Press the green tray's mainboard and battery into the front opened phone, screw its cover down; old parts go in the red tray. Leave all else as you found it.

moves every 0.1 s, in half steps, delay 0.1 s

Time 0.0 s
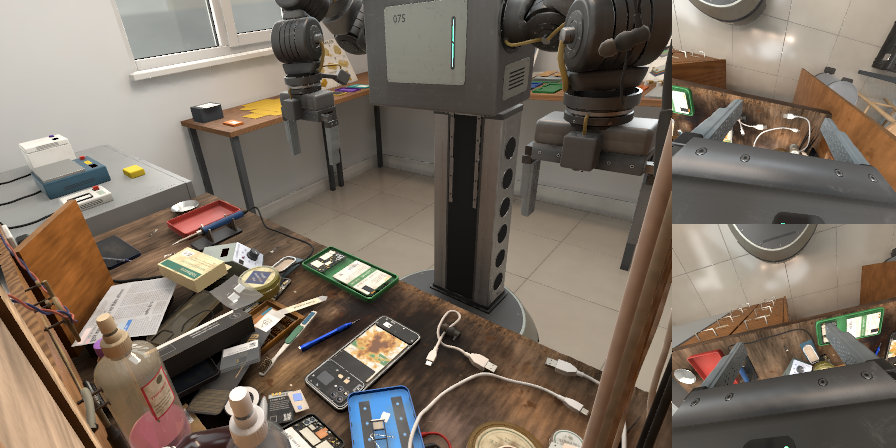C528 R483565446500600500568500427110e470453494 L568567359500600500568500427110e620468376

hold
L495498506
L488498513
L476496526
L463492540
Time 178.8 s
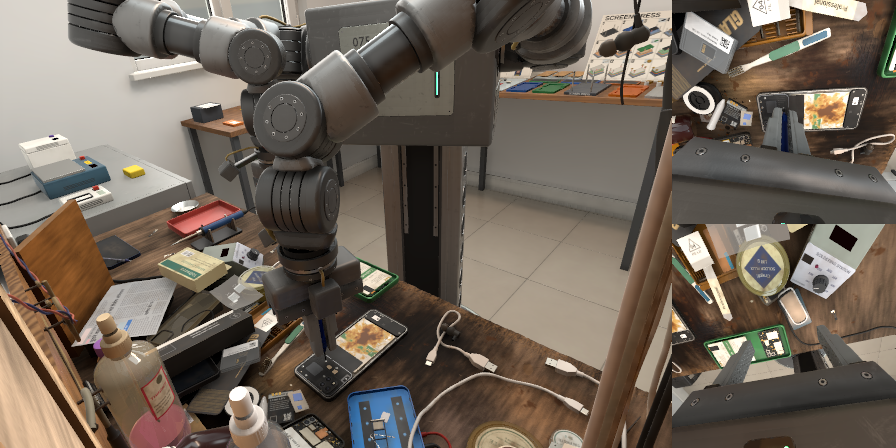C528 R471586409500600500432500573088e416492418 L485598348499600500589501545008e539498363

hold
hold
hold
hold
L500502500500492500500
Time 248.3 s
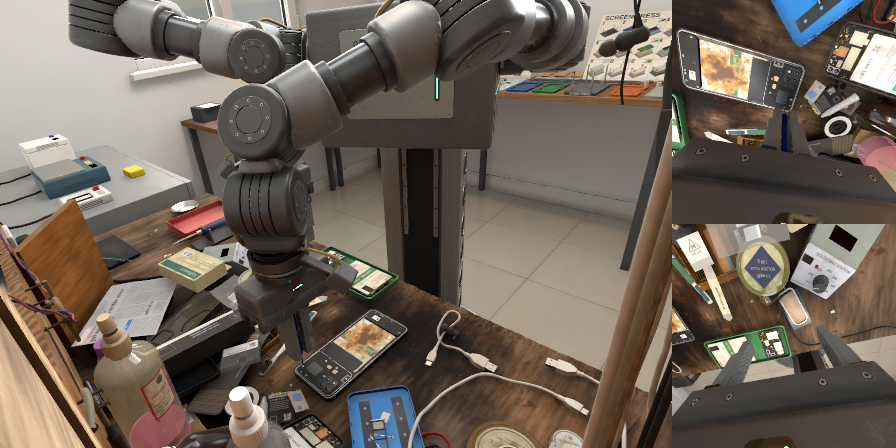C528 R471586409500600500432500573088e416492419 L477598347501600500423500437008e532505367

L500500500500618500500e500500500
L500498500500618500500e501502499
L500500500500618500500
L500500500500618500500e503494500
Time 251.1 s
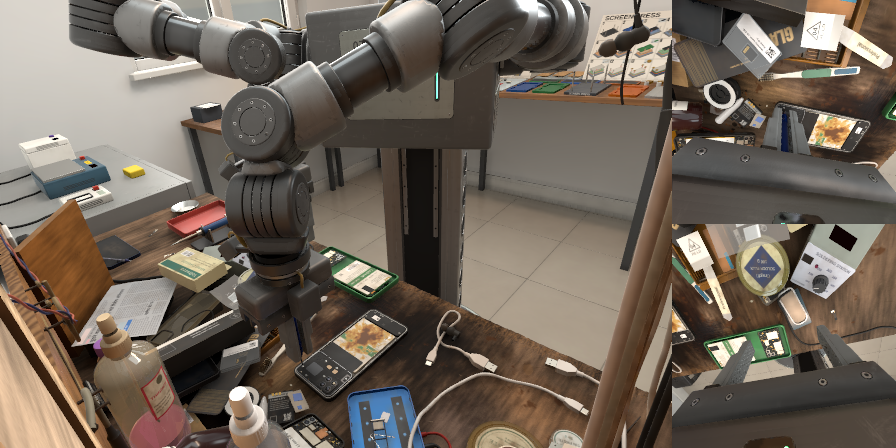C528 R471586409500600500432500573088e416492419 L477598347499600500567501574008e533505367

L500504500500374500500
L500504500500374500500
L501504499500372500500e501520496
L501504499500372500500e503504497
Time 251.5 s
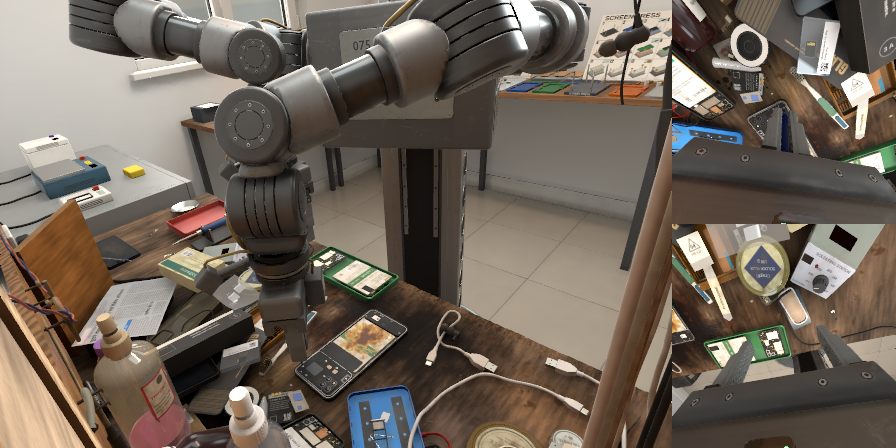C528 R471586409500600500432500573088e416492419 L477598347500600499487501599008e533511365

L501504499500374500500e500500500
L500504500500374500500e500498500
L500504500500372500500e500498500
L500504500500372500500e499498501
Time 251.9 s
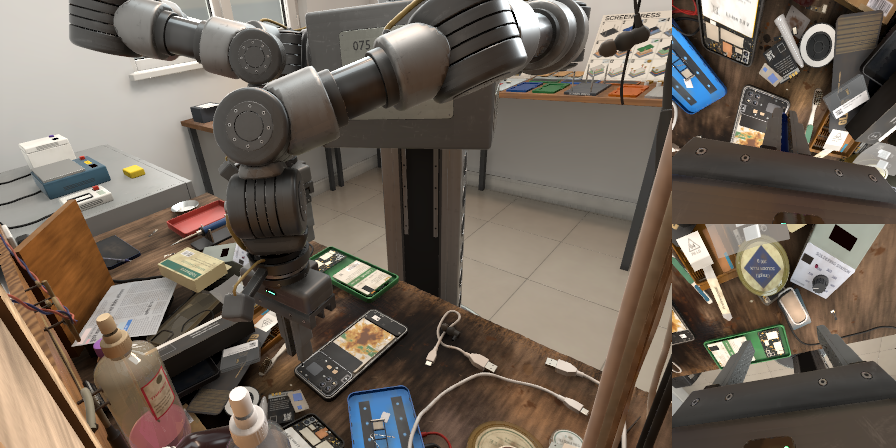C528 R471586409500600500432500573088e416492419 L477598347500600499409500542008e533511365

L500504500500372500500e499500501
L500504500500374500500
L501504499501374499500e497508500
L501504499503374500500e500500500
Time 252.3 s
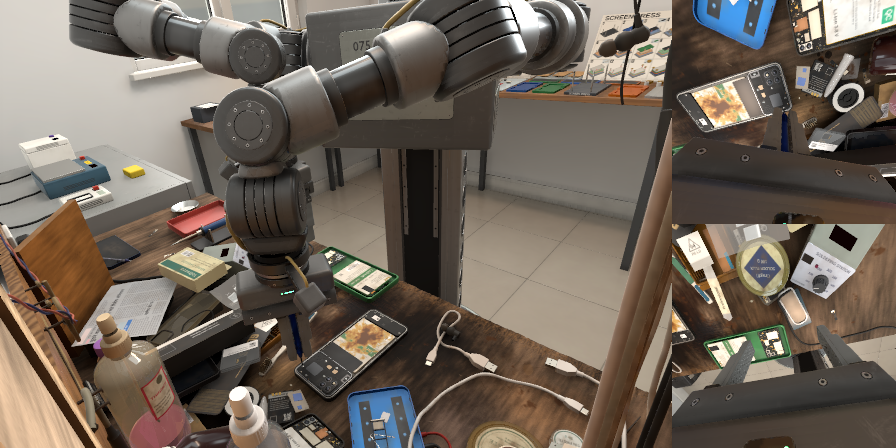C528 R471586409500600500432500573088e416492419 L477598347500600499410500455008e533512365

L503504500500374500500e499498501
L501504501500374500500e500502500
L500506500500374500500e500500500
L500504500500374500500e500502500
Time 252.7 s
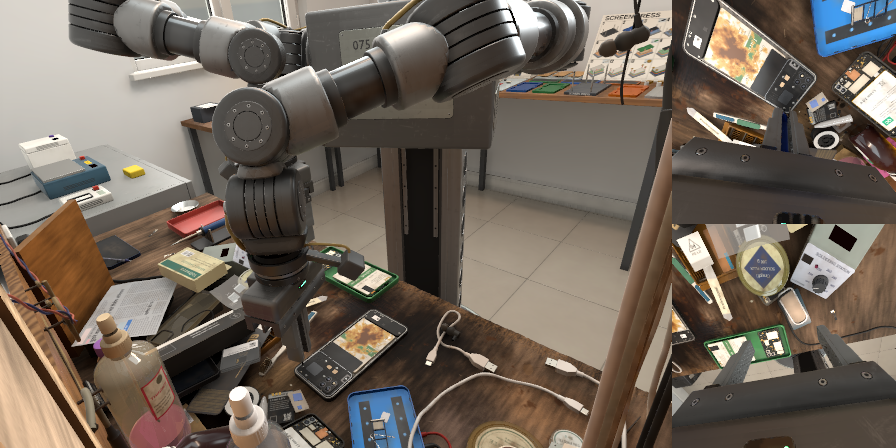C528 R471586409500600500432500573088e416492419 L477598347500600500468500405008e533511365

L500504500500374500500e501504499
L501506499503374500500e503504497
L501504499501382501500
L500504500500424500500
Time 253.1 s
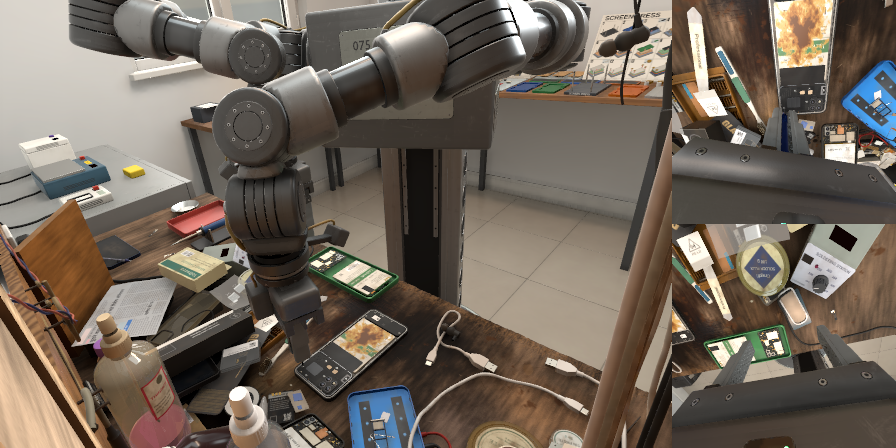C528 R471586409500600500432500573088e416492419 L477598347500600500554500416008e533511365

L500504500500470500500
hold
hold
L500500500
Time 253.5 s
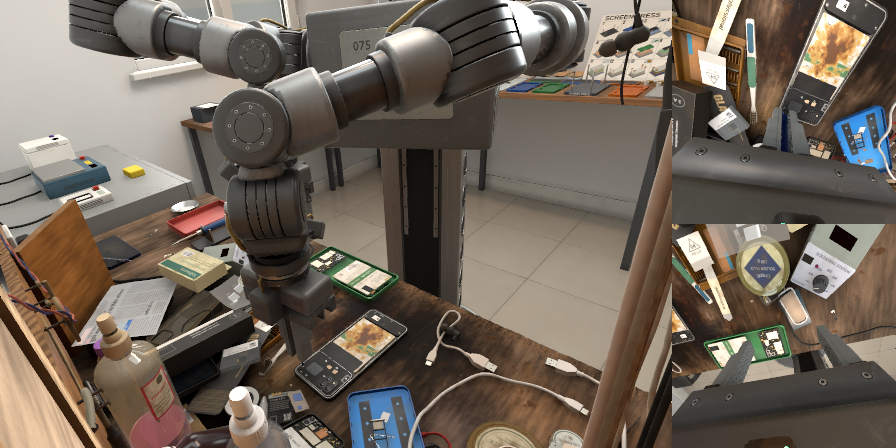C528 R471586409500600500432500573088e416492419 L477598347500600500579500438008e534513365

L500496500500508500500e496488504
L500496500500546500500e497470506
L500496500500590500500
L501500501500614500500
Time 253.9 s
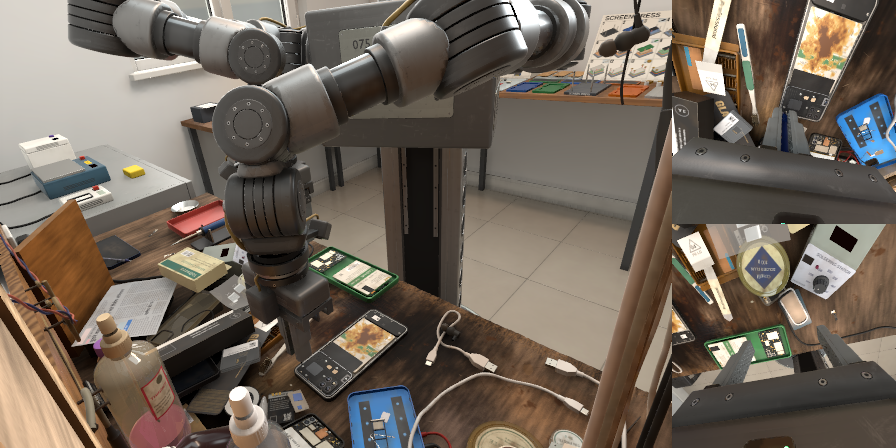C528 R471586409500600500432500573088e416492419 L477598347500600500564500423008e533510365

L500498500500618500500
L500500500500618500500
L501500501500618500500e497492503
L500498500500618500500e500500500
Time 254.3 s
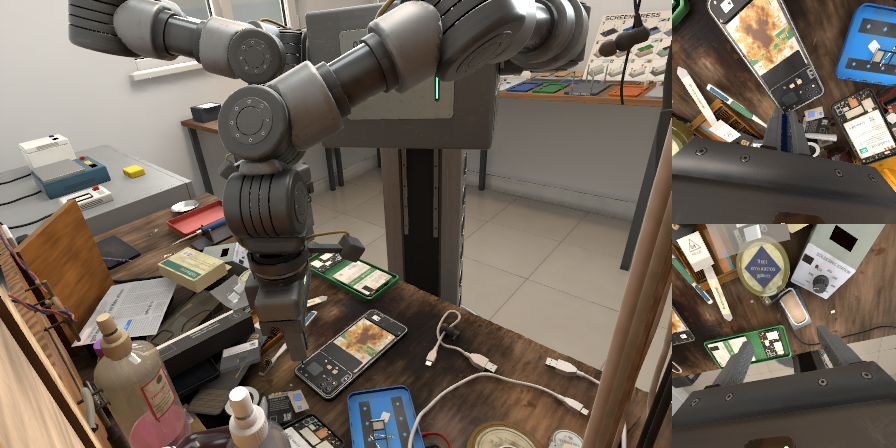C528 R471586409500600500432500573088e416492419 L477598347500600500485501401008e532505367

L501500499500618500500e500500500
L500500500500620500500e500502500
L500500500500618500500e500500500
L500500500500616500500e500500500
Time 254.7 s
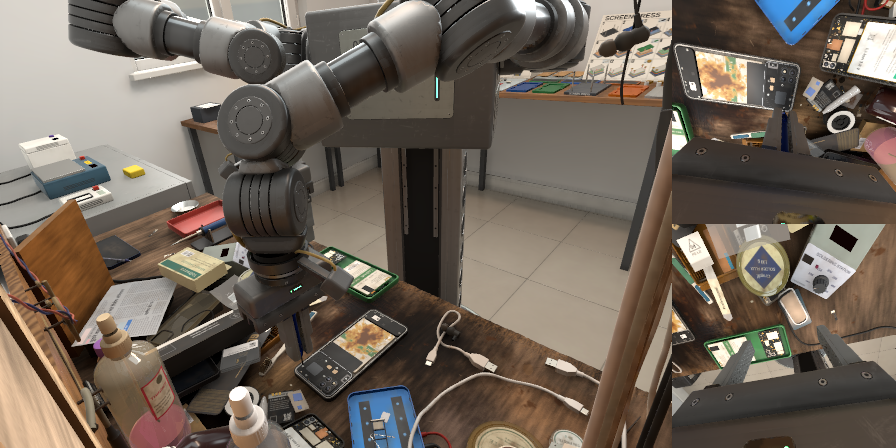C528 R471586409500600500432500573088e416492419 L477598347501600500416501445008e532505367

L500498500500618500500e500500500
L500500500500620500500e506500497
L500500500500618500500e504496498
L500500500500620500500e506498497
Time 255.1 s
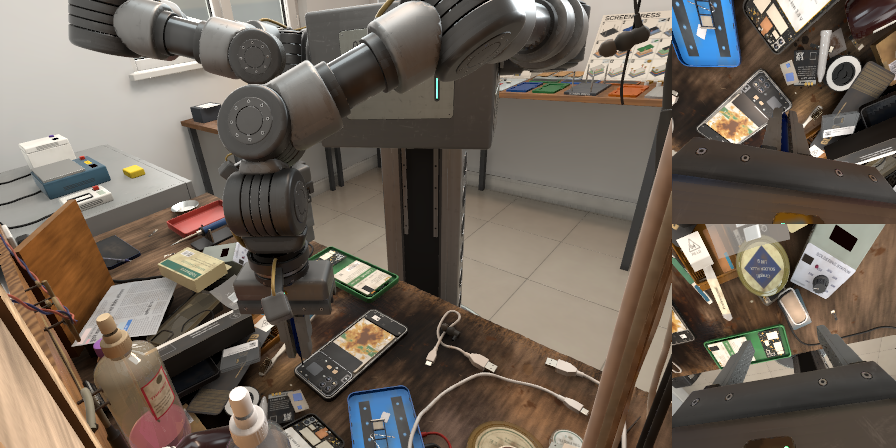C528 R471586409500600500432500573088e416492419 L477598347500600500403501526008e532505367

L499500501500620500500
L501500501500618500500e500498500
L501498501500618500500e503500497
L500500500501618501500e504502496
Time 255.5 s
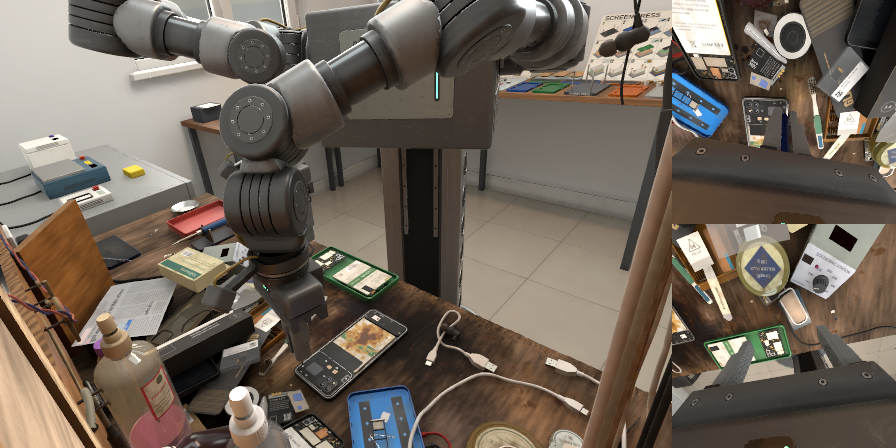C528 R471586409500600500432500573088e416492419 L477598347500600499455501590008e532504367

L500500500500618500500e501502499
L500500500500618500500e501504499
L500500500500618500500e500500500
L500500500500620500500e500500500
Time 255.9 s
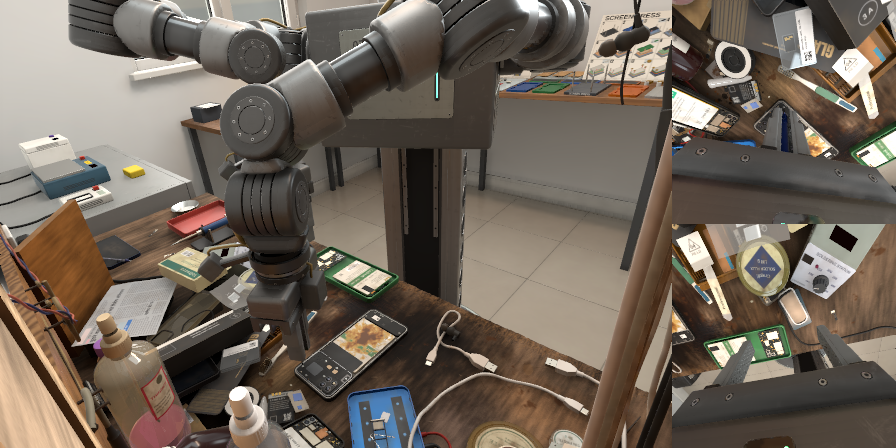C528 R471586409500600500432500573088e416492419 L477598347500600500536500593008e533504367

L501500501500612500500
L501502501500570500500e500498500
L500504500500528500500
hold
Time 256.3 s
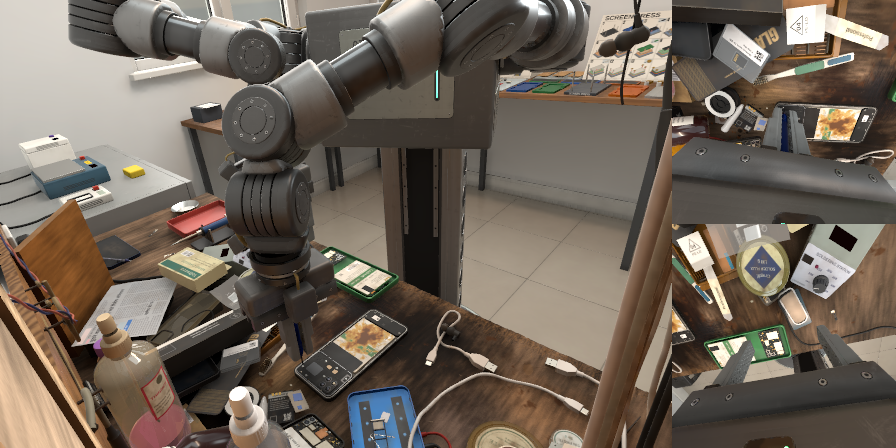C528 R471586409500600500432500573088e416492419 L477598347500600500585500553008e533504367

hold
hold
L500502500500492500500
L500504500500484500500
L500504500500478500500
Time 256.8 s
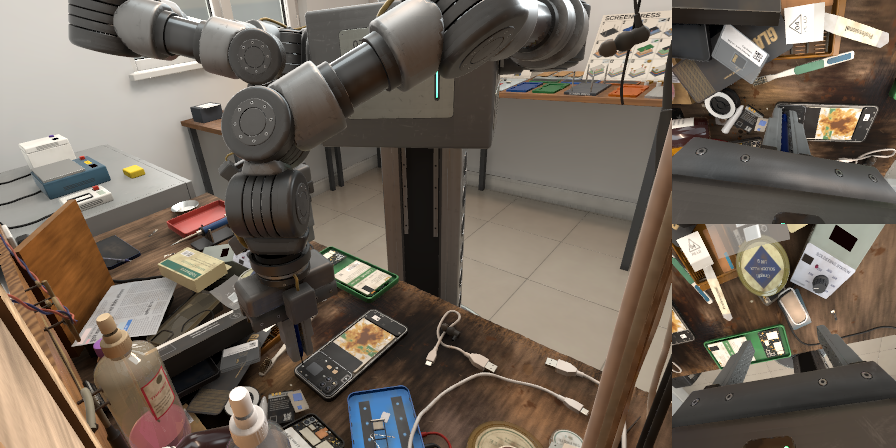C528 R471586409500600500432500573088e416492419 L477598347500600500584500554008e533504367

L500504500500470500500
L500504500500436500500
L500504500500398500500
L500504500500378500500
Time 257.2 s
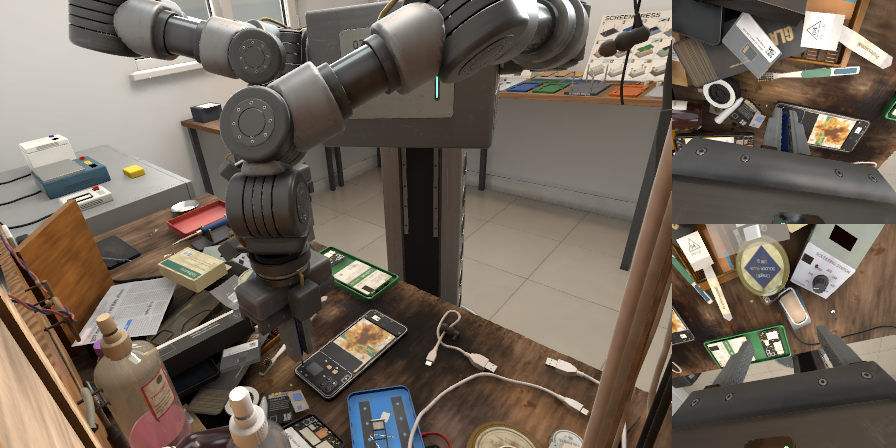C528 R471586409500600500432500573088e416492419 L477598347500600500567500574008e533506366

L500504500500374500500
L500504500500372500500e501524496
L500504500500374500500e503506497
L501504499500372500500e500500500
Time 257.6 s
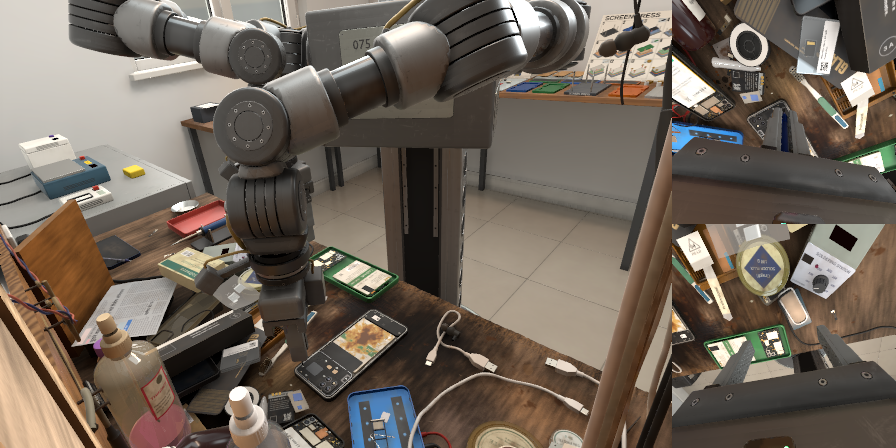C528 R471586409500600500432500573088e416492419 L477598347500600500487500599008e533511365

L501504499500372500500e500500500
L501504499500372500500e500500500
L500504500500374500500
L500504500500372500500e500506500
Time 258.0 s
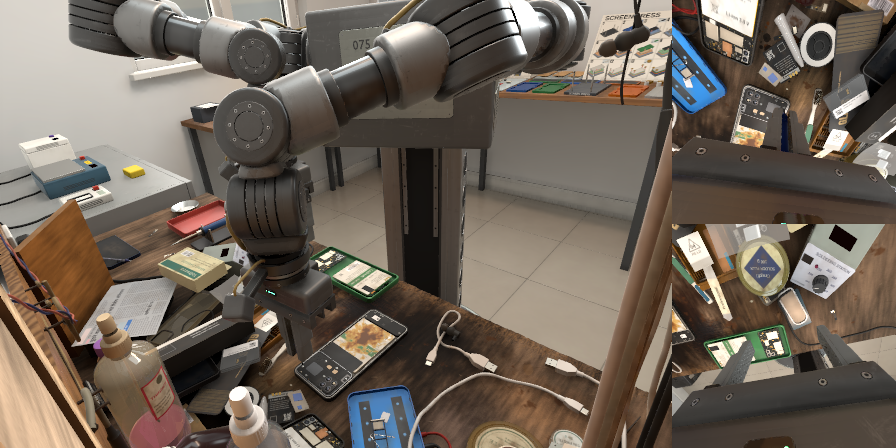C528 R471586409500600500432500573088e416492419 L477598347500600500409500542008e533511365

L501504499500372500500e499498501
L501504499500374500500e497496503
L501504499500374500500e497502503
L501504499500372500500e494504503
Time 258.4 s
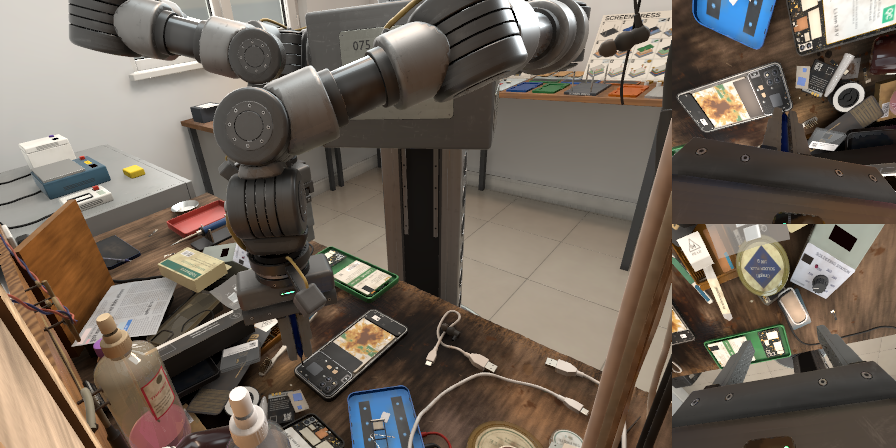C528 R471586409500600500432500573088e416492419 L477598347500600500406500466008e533511365

L501504499501374499500e494504503
L500504500500374500500e499504501
L501504501500374500500e500504500
L500504500500376500500e500500500
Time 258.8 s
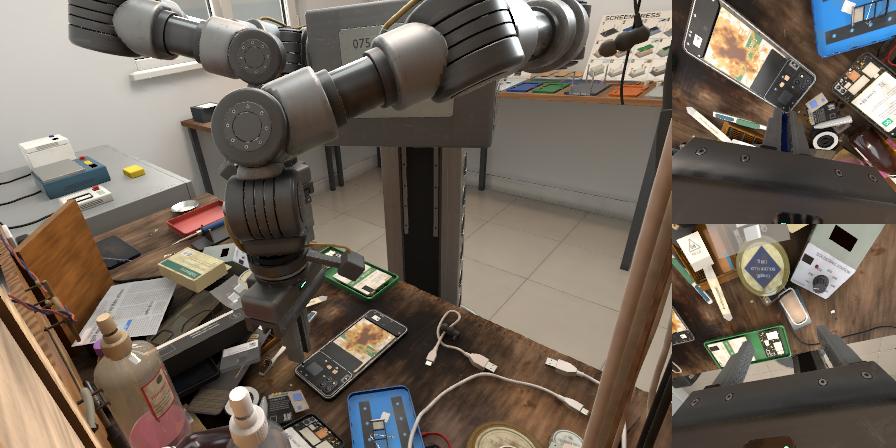C528 R471586409500600500432500573088e416493419 L477598347500600500468500405008e533511366

L500504500501374501500e500500500
L500504500500376500500e500506500
L500504500500384500500e503504497
L500504500500424500500
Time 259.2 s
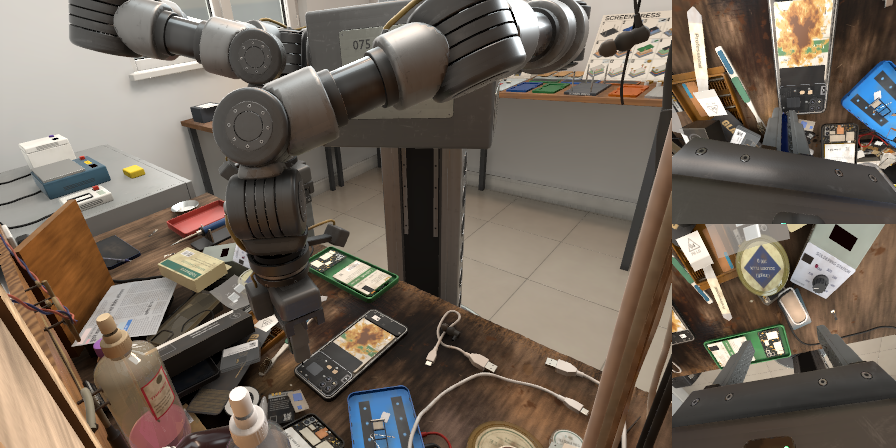C528 R471586409500600500432500573088e416492419 L477598347500600500562500422008e533511365

L500504500501470501500
hold
hold
hold
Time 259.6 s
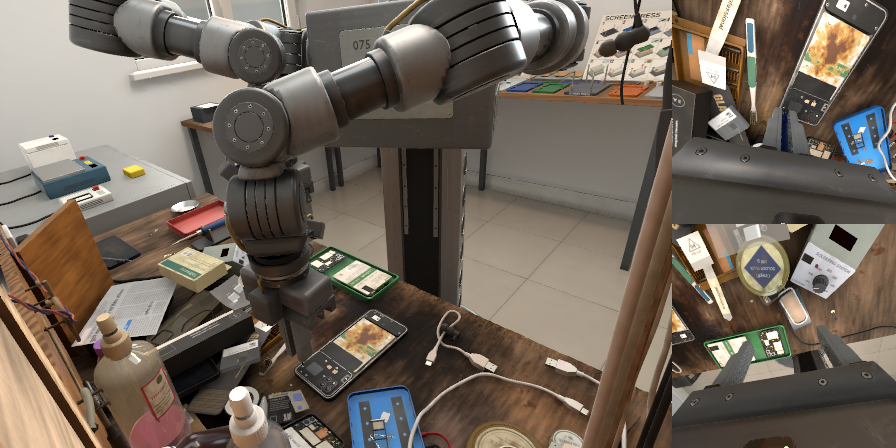C528 R471586409500600500432500573088e416492419 L477598347500600500579501438008e533512365

L501500501
L501496501500508500500
L500496500500548500500
L500496500500590500500
L500498500500614500500e493468510
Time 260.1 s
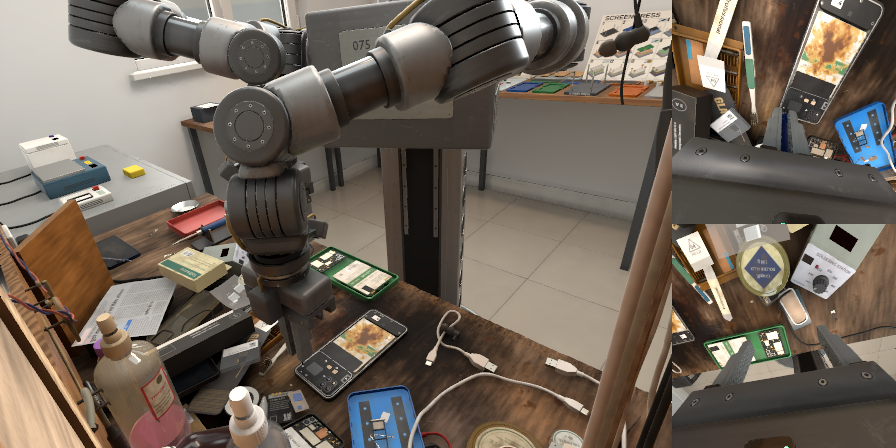C528 R471586409500600500432500573088e416492419 L477598347500600501571501429008e534511365

L500498500500618500500
L500498500500618500500
L500500500500620500500e499488504
L500500500500618500500e497496503
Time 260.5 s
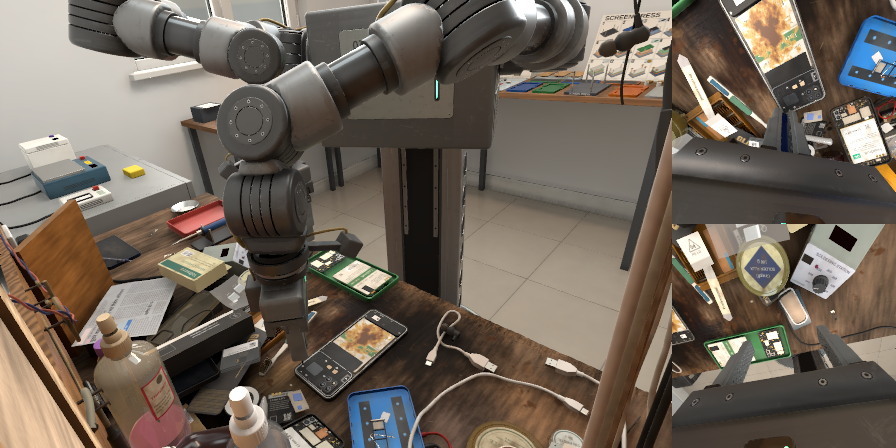C528 R471586409500600500432500573088e416492419 L477598347500600501496501400008e532505367

L500500500500616500500e500500500
L500498500499618501500e501500499
L501500501499618501500e503502497
L500500500500618500500e500502500
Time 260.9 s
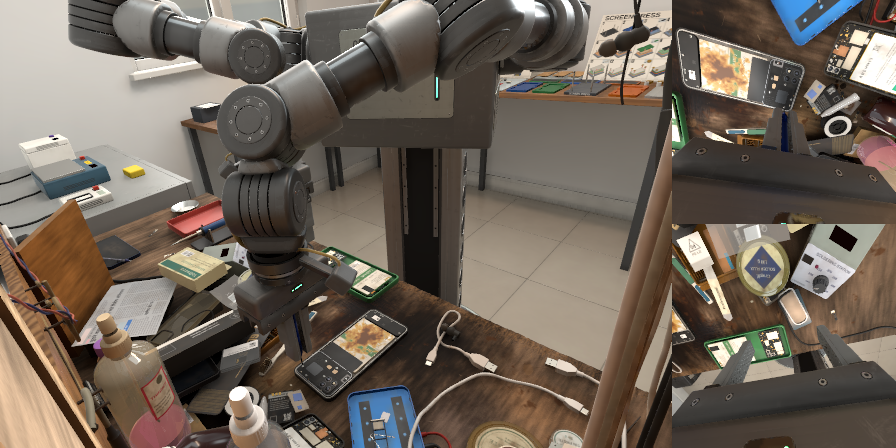C528 R471586409500600500432500573088e416492419 L477598347500600500423500437008e532504367

L500500500500618500500e500500500
L500500500500620500500e501500499
L500500500500620500500e500498500
L500500500500618500500e500500500
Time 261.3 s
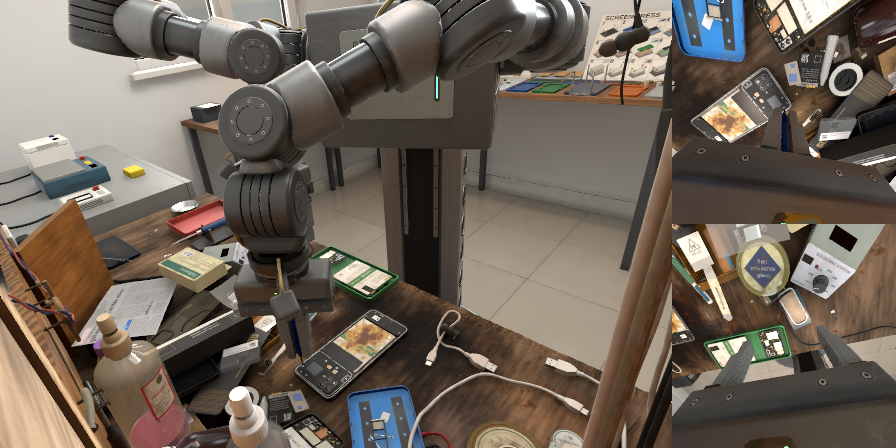C528 R471586409500600500432500573088e416492419 L477598347500600500401500516008e533504367

L501500501500618500500e504496498
L500498500500618500500e506498497
L500498500500620500500e501502499
L500500500500618500500e500500500
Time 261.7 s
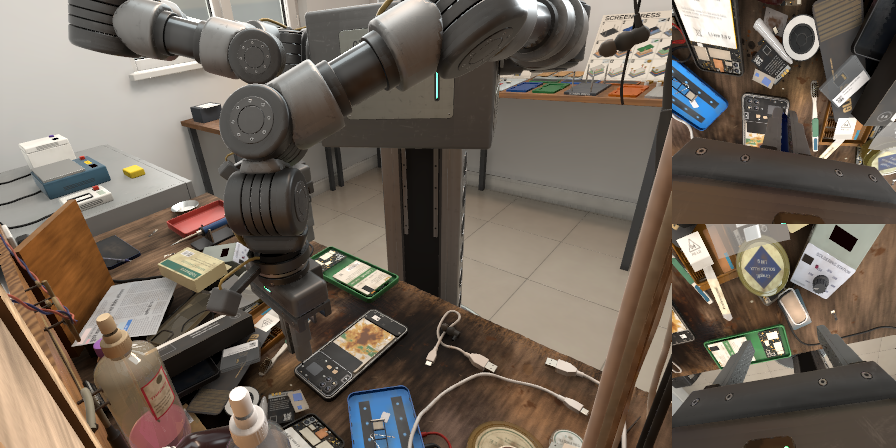C528 R471586409500600500432500573088e416492419 L477597347500600500455500590008e533504367

L500500500500618500500e504496498
L500500500500618500500e504496498
L501500501500618500500e501500499
L500500500500618500500e500500500
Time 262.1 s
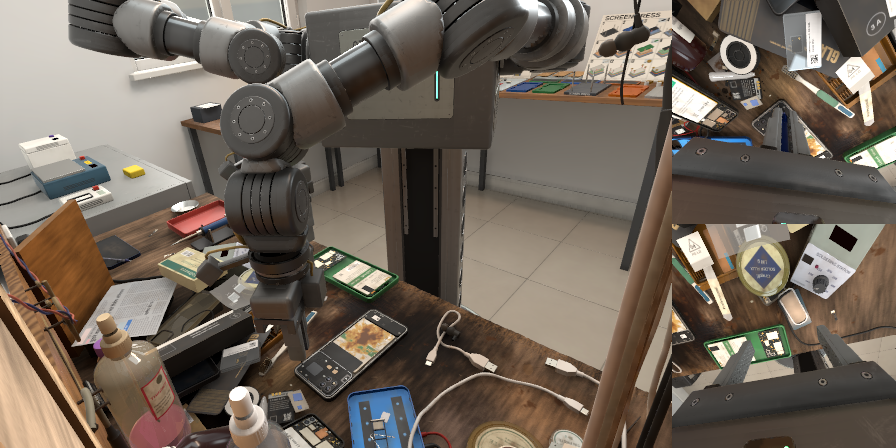C528 R471586409500600500432500573088e416492419 L477598347500600500537500593008e533504367

L500500500500612500500e501502499
L500502500500572500500
L500504500500528500500
L500506500
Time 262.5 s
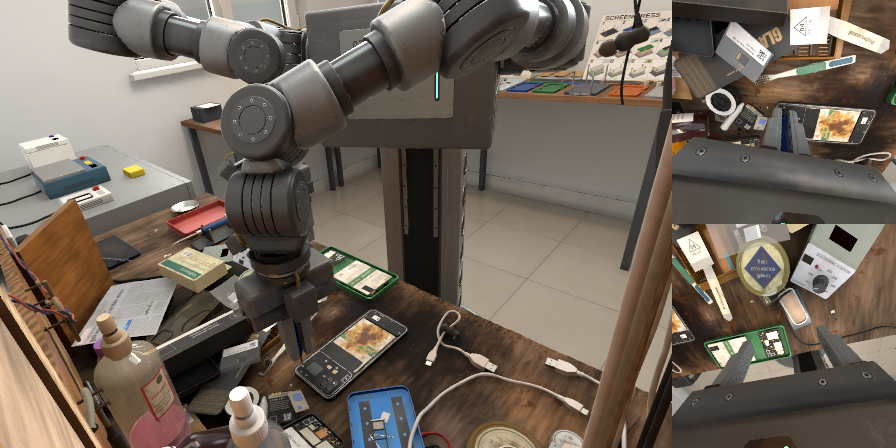C528 R471586409500600500432500573088e416492419 L477598347499600500584501555008e533504367

hold
L500502500500500500500
hold
hold
L500504500500492500500
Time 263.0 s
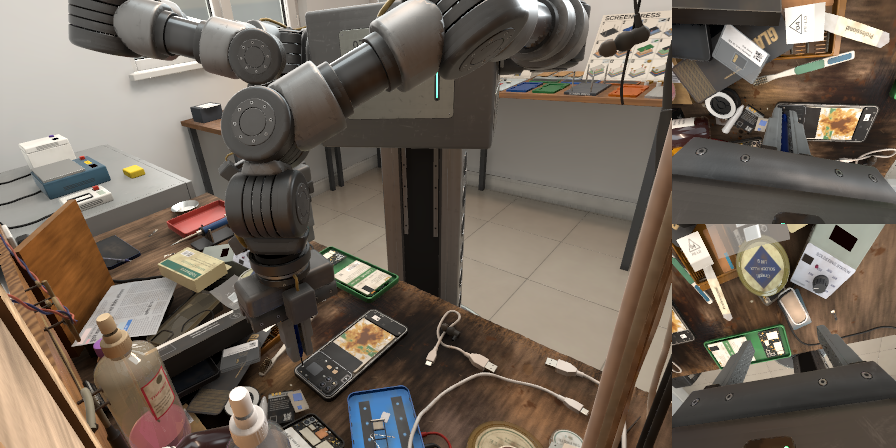C528 R471586409500600500432500573088e416492419 L477598347500600500585500553008e533504367

L501504501500484500500
L500504500500478500500
L500506500500470500500
L500506500500436500500
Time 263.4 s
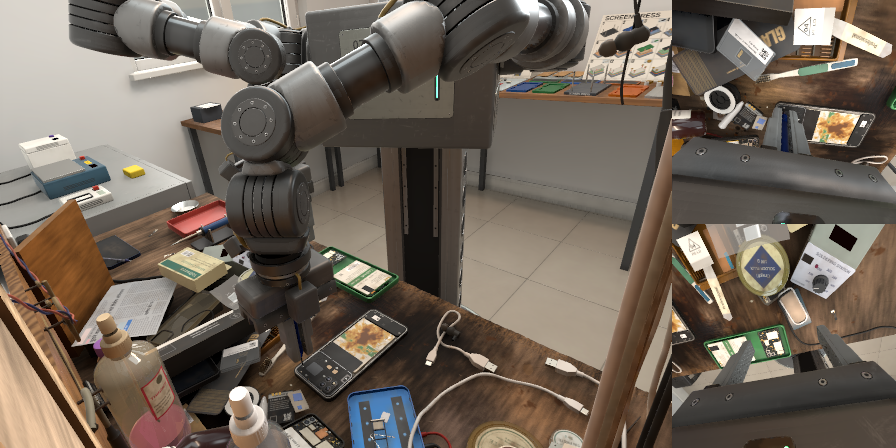C528 R471586409500600500432500573088e416492419 L477598347499600500578500562008e533505367

L500506500500400500500
L500506500501378501500
L500506500501372501500
L500506500500372500500e499520499
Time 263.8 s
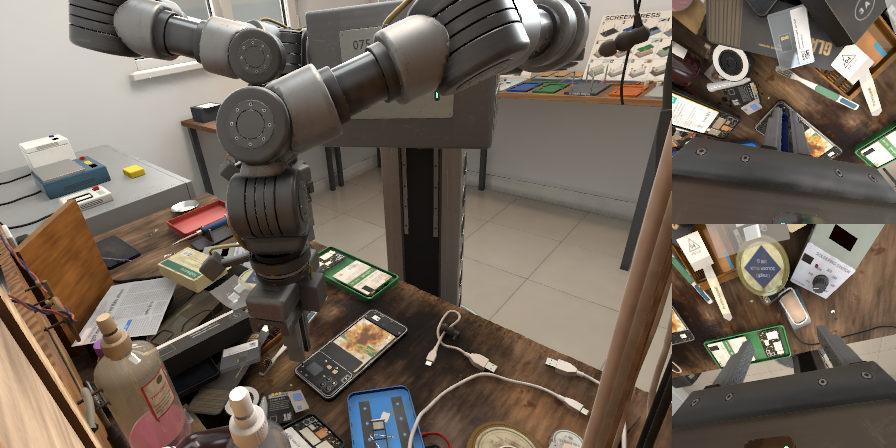C528 R471586409500600500432500573088e416492419 L477598347499600500509500600008e534510365

L500506500500374500500e500510500
L500506500500372500500e500502500
L500506500500374500500e500500500
L500506500501372499500e496502502
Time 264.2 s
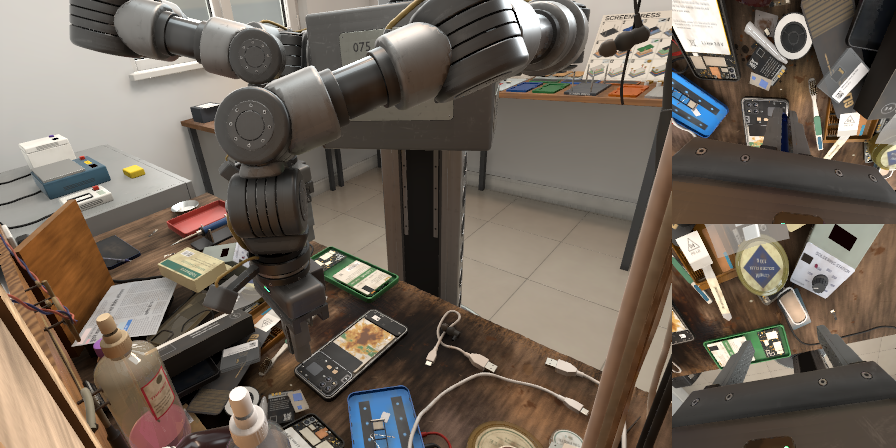C528 R471586409500600500432500573088e416493419 L477598347500600499436500577008e534511365

L500506500500372500500e494506503
L500506500500372500500e500500500
L501506499500372500500e500500500
L501506499500372500500e500504500
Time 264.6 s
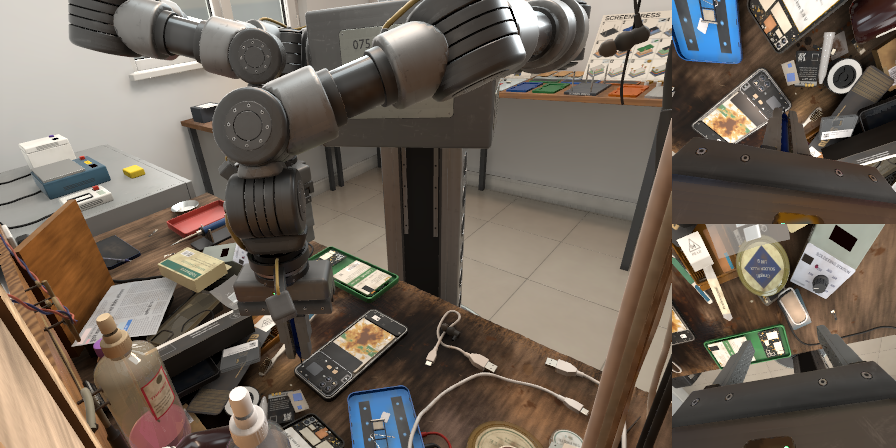C528 R471586409500600500432500573088e416492419 L477598347500600499400500499008e533511365

L501506499501372499500e497508500
L503506500501372499500e497508500
L501506501500374500500e500502500
L501506501500372500500e500504500
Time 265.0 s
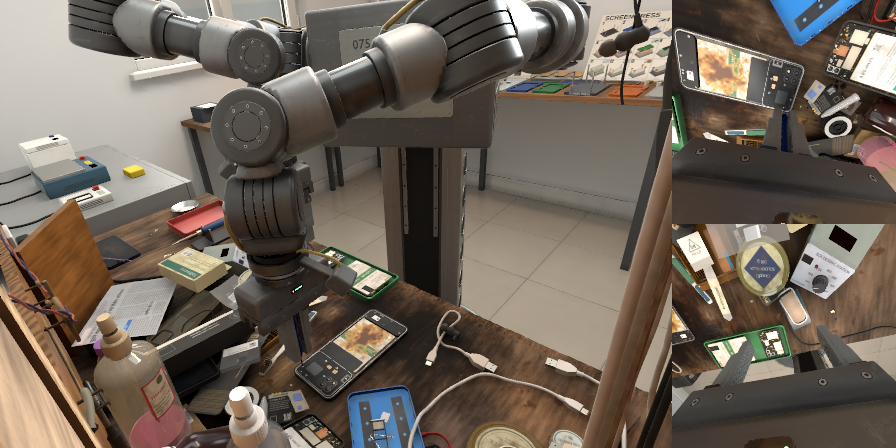C528 R471586409500600500432500573088e416492419 L477598347500600500438500421008e533511366

L501506501501374501500e501506499
L503506500503374500500e501504499
L501506501503372500500e500504500
L501506501501372499500e500504500
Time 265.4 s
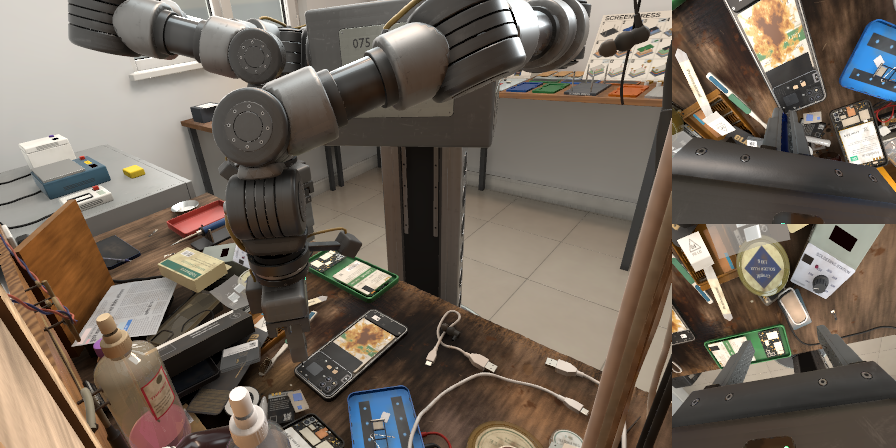C528 R471586409500600500432500573088e416492419 L477598347500600500522500402008e533511365

L501506501500380500500
L501506501500422500500
hold
hold
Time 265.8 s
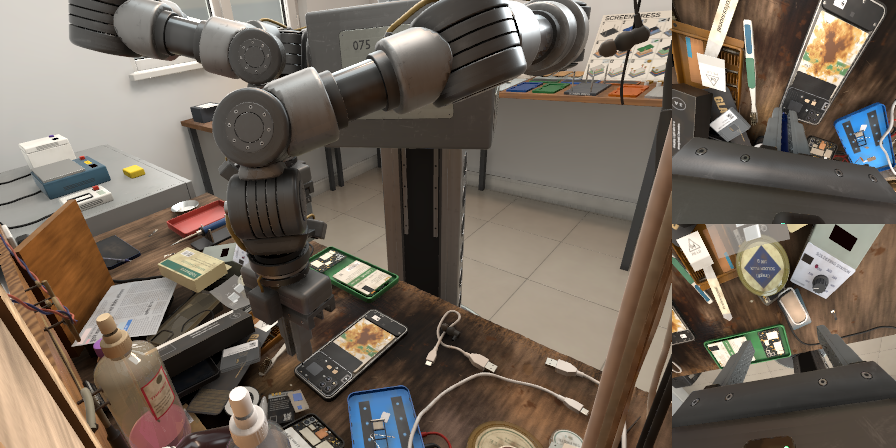C528 R471586409500600500432500573088e416492419 L477598347500600500578500437008e534513365

L501506501501498499500
hold
hold
L501498501
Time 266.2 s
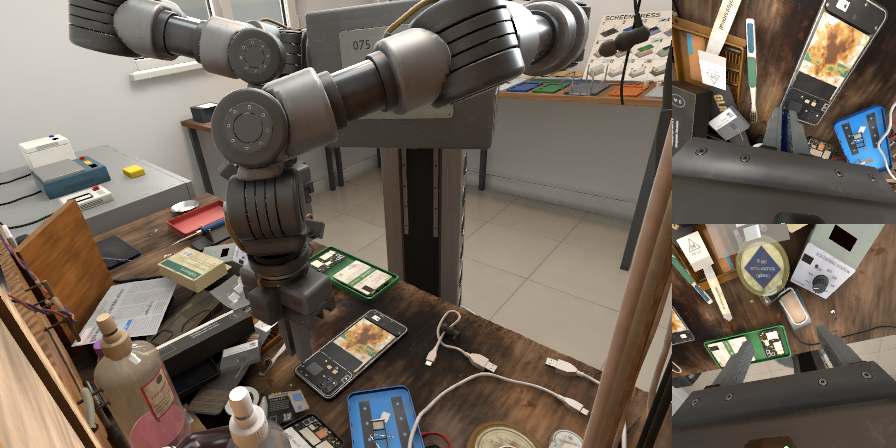C528 R471586409500600500432500573088e416492419 L477598347500600500579500438008e533513365

L501492501500508500500
L500490500500546500500e500478503
L499494499500590500500e497470506
L500498500500614500500
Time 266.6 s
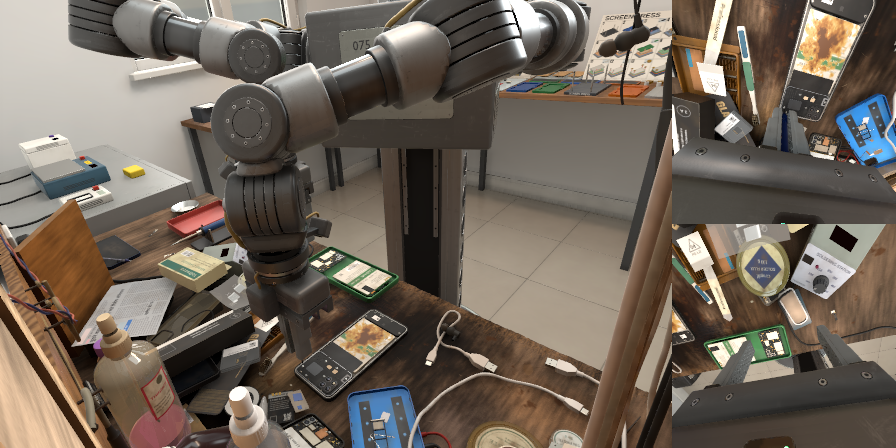C528 R471586409500600500432500573088e416492419 L477597347500600500555500417008e533509366

L500498500500616500500
L500500500500616500500
L500498500500620500500
L501500501500618500500e499486504
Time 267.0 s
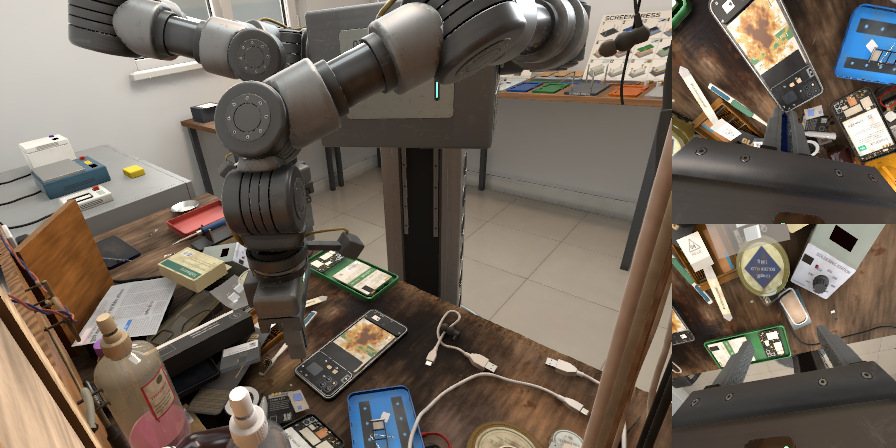C528 R471586409500600500432500573088e416492419 L477597347500600500486500401008e533505367

L500498500500618500500e503496500
L500500500500618500500e501502499
L501500499500618500500e500500500
L500500500500620500500e500500500
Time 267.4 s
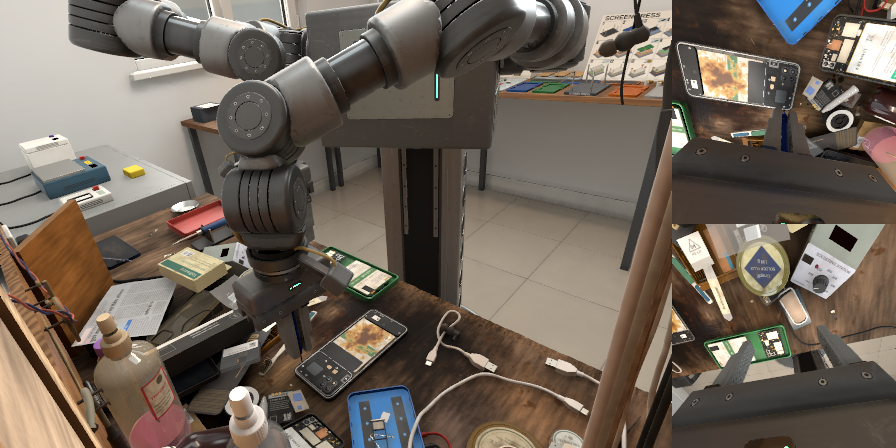C528 R471586409500600500432500573088e416492419 L477597347500600500417500445008e532504367

L500500500500620500500e500500500
L500500500500616500500e500498500
L501500501500618500500e501500499
L500500500500620500500e501502499
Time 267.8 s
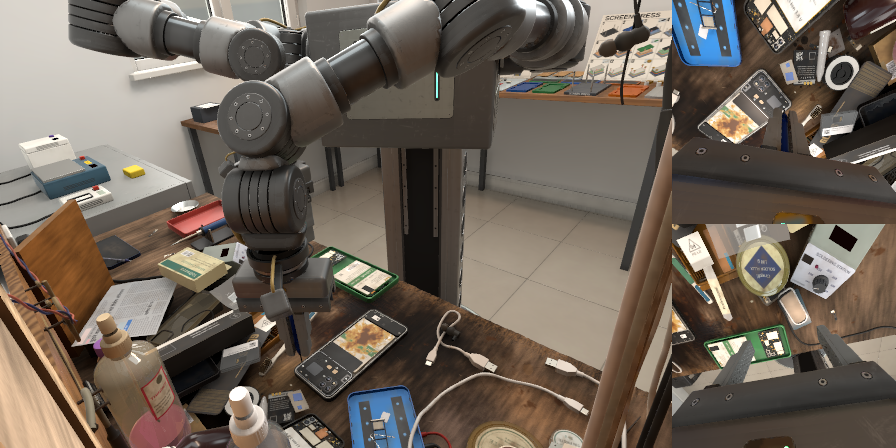C528 R471586409500600500432500573088e416492419 L477597347500600500403500525008e532504367

L500500500500620500500e501502499
L500500500500618500500e501502499
L500500500500618500500
L500500500500618500500e503494500
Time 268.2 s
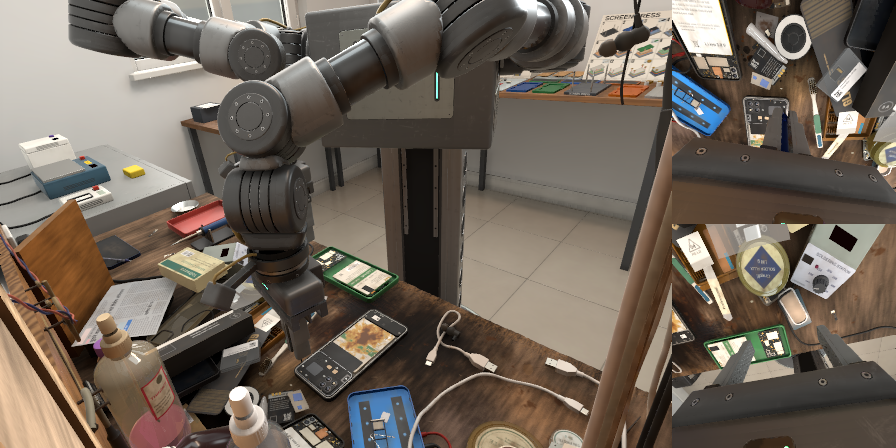C528 R471586409500600500432500573088e416492419 L477597347500600499455501589008e533504367

L501498501500618500500e503500497
L500498500501618501500e504504496
L500500500500618500500e501502499
L500500500500618500500e500500500
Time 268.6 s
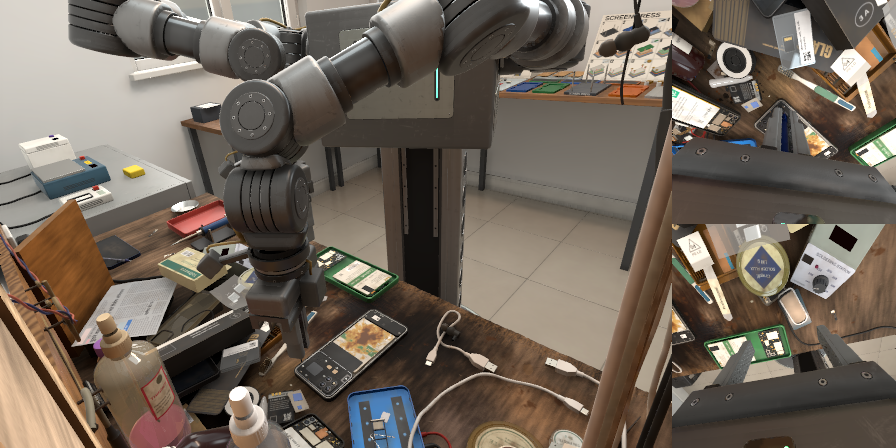C528 R471586409500600500432500573088e416492419 L477597347499600500536500593008e533503367

L500500500500612500500e499496501
L500500500500572500500
L501500501500530500500
hold
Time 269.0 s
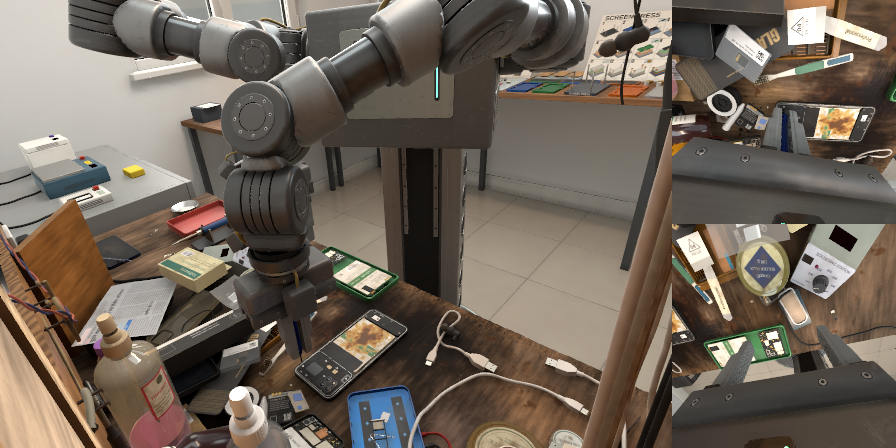C528 R471586409500600500432500573088e416492419 L477597347499600500584500554008e533503367

hold
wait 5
L500502500
L500506500
L500508500
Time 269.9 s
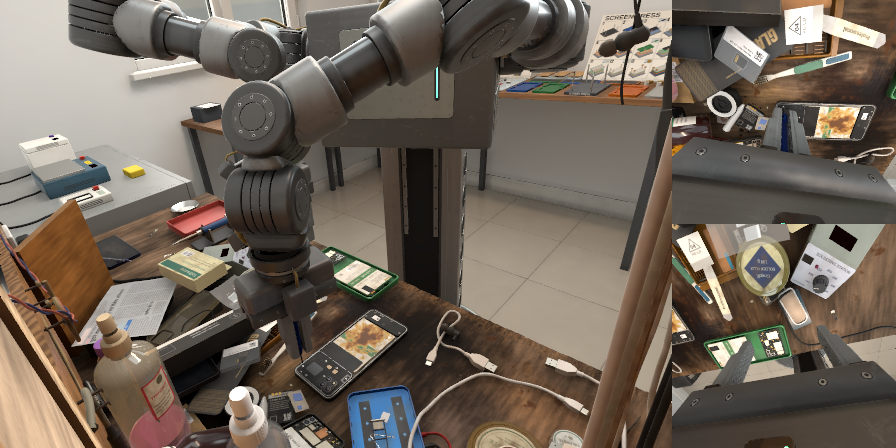C528 R471586409500600500432500573088e416492419 L477597347499600500585500553008e533503367

L500506500
hold
hold
L500502500500492500500
